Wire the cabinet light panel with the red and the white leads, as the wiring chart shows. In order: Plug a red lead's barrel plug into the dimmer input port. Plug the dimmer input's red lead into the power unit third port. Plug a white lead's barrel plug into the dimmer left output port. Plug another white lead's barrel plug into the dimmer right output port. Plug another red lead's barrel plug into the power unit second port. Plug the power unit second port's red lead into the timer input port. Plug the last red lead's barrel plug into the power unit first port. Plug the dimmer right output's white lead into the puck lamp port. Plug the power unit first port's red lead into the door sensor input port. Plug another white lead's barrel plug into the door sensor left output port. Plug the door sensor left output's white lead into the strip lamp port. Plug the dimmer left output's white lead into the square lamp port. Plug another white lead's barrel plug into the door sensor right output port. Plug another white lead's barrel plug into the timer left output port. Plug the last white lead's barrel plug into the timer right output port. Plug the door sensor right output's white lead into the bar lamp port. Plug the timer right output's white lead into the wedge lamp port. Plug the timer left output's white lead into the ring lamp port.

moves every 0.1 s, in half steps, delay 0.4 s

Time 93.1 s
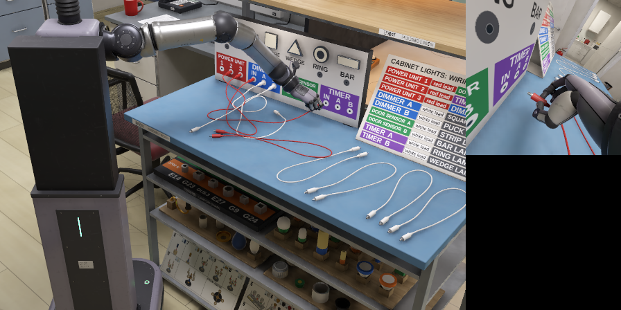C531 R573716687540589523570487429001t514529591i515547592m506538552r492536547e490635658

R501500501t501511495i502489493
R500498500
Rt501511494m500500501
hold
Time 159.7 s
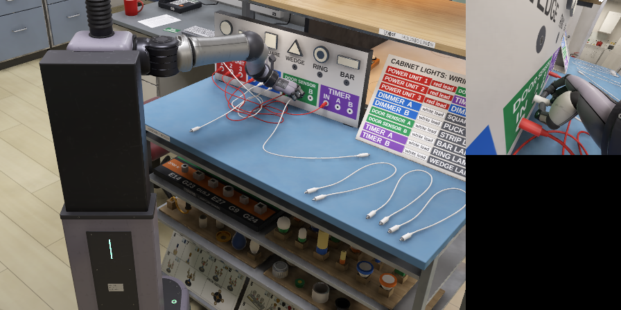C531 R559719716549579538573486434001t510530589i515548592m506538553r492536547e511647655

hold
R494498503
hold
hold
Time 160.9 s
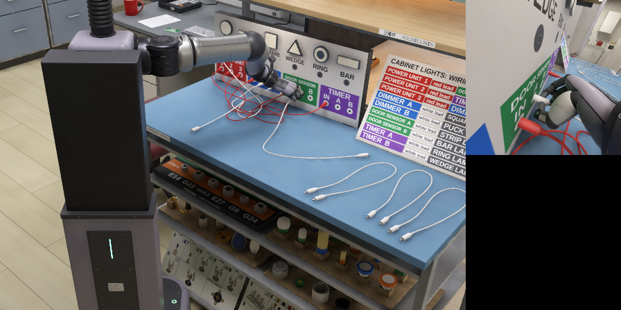C531 R559719715549579538573486434001t512529590i515547592m506538553r492536547e512647653

Rt506521487i505478483
Rt505516491i504484488m500499501r500499502
Rt503505498i501497496m500499505r500498505
Rt502494501i499508499m500498507r500499506
Rt502492501i499510499m500499507r500500506
Rt502491501i499509499m500500505r500500506
Rt501495500i499505500m500500502r500499506
Rt501497500i500501500m499500503
R499498499m499500502r500499503
R495486486
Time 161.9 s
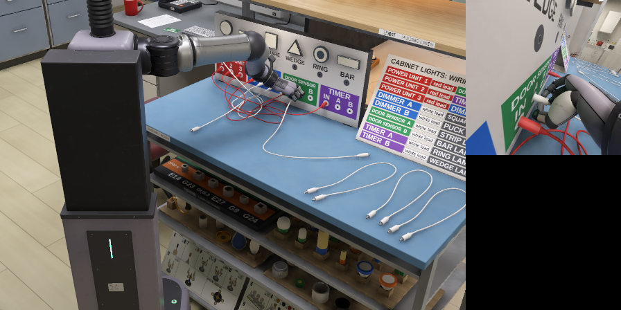C531 R559719716549579538574486434006t514526590i515553591m506536559r492535552e512647653

R493472469m500501501
R504462439499502501500r499501500
R519458414498506504500t500501500r500501498
R541464391498514510500t499501500m500500499
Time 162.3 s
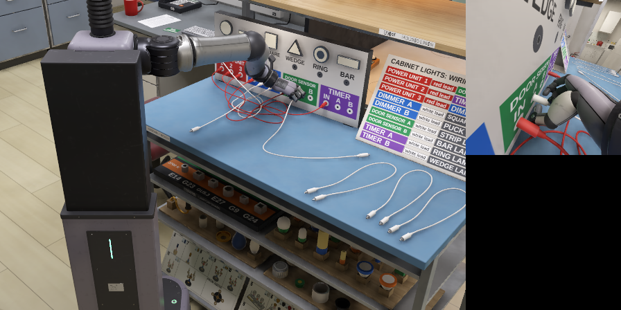C531 R559719715549579538574486434013t515522590i514558591m505536562r492533557e512647653

R559472375499522514500r500500498
R573482367499526517500
R581490363499528520500
R585496365499528520500
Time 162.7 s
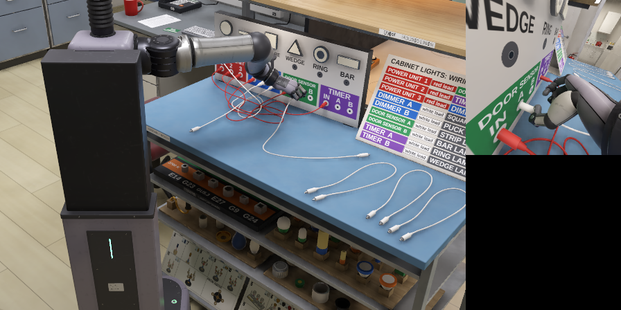C531 R560714708548579537573487433014t515521590i514558591m505537563r491534558e517644643

R585502365499528520500
R585508365499526517500
R585512365499522514500
R582516362501514510500e491508440
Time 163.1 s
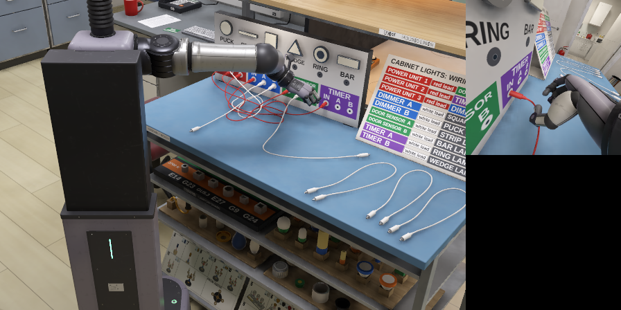C531 R571710687545584531565492424013t514521590i514557591m505537562r491534556e520646624

R578520363501508504500
R566526368
R553528380
R534530398
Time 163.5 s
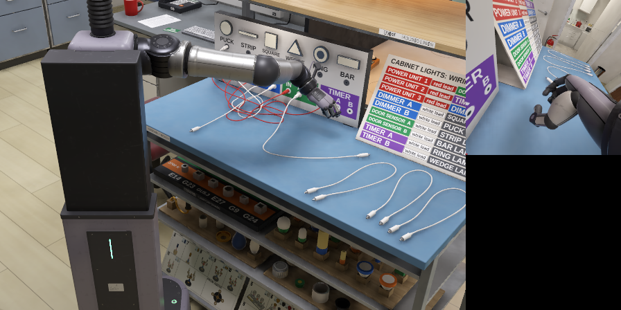C531 R585712665540588524553499415013t514521590i514557591m505537562r491534556e520650612

R516528417
R501524442
R493518463
R492510483
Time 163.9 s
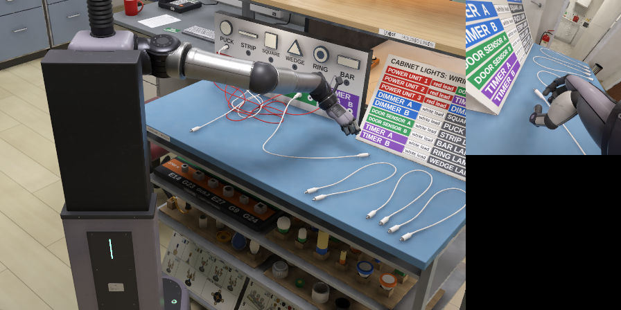C531 R597716643539589523550501414013t514521590i514557591m505537562r491534556e518651602

hold
hold
hold
hold
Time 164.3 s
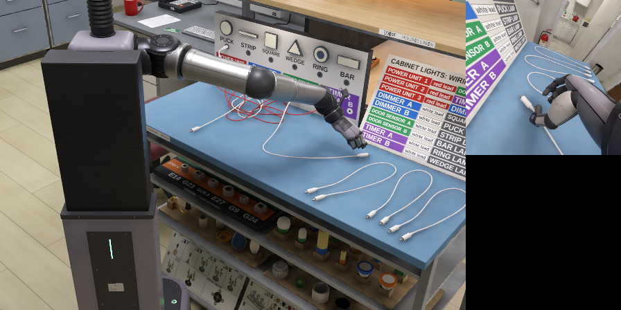C531 R599720631539589523551500414013t514521590i514557591m505537562r491534556e516652597

hold
hold
R497498503
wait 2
R508508509500504500500
R518520513500506500500
R526534519500508500500
R528542518500508500500
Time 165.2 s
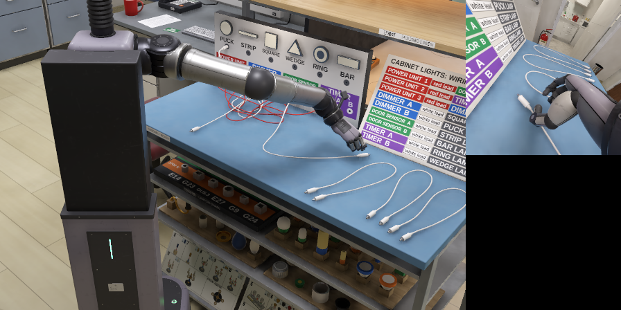C531 R598721630539589523550500414013t514521590i514557591m505537562r491534556e516652596

R524542514
R517536509
R510524505
R503514503499500499500t500504500i500496500
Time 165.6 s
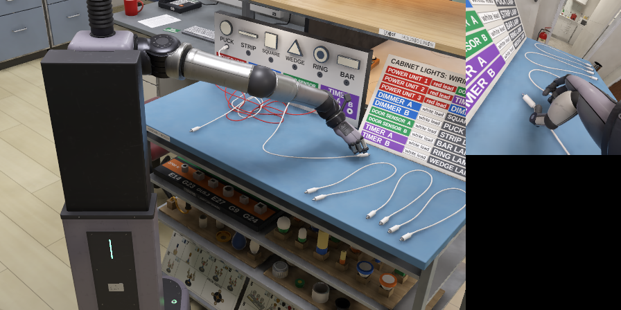C531 R601725632540589522548500412013t514521590i514557591m505537562r491534556e517653602

hold
R497502500t500504500i500496500
Ri501495500
Rt500502500
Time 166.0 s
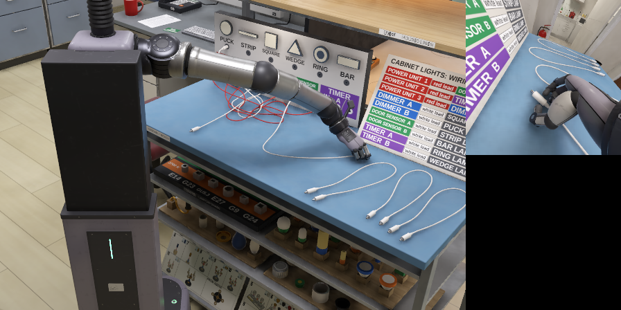C531 R604732634540589521546500411013t514521590i514557591m505537562r491534556e519654612

Ri500495500
Rt500502500i500495500
Rt500502499i500497499
Rt501510495i502490494m500500498r500500498
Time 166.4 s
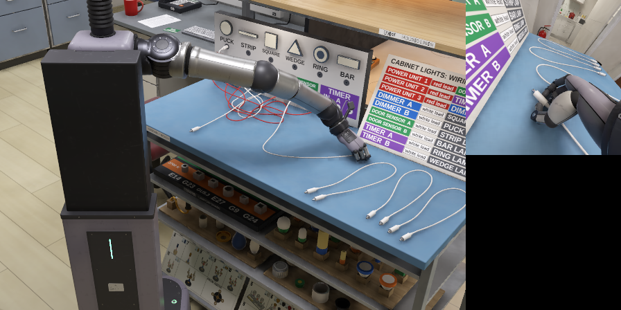C531 R604732634540589521546500411006t514526590i515552591m505536562r491534556e519654614

Rt503517490i504484488m500500497
R496496501t502512493i503489492r500500497
R497488506t502508497i502492496m500500497
R500476511r500500498
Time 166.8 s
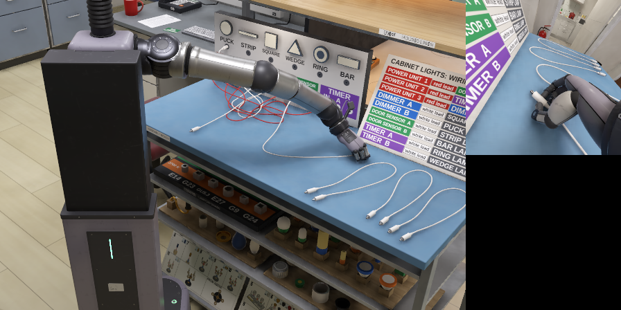C531 R604732634540589521546500411004t514527590i515549592m505536562r491534556e519654614

R496462525m500500497r500500498
R488450541i501491495r500500498
R471440563
R454432580m500500498r500500498
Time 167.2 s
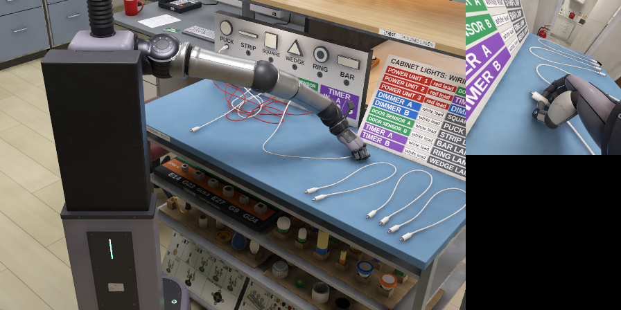C531 R604732634540589521546500411001t514529589i516548591m505536558r491534553e519654614

R432430598t502509496i501490494m500500498r500501498
R416430610t502511495i501488493
R403436616t502513494i501486492m500501498r500501498
R396442618t503515493i500485490
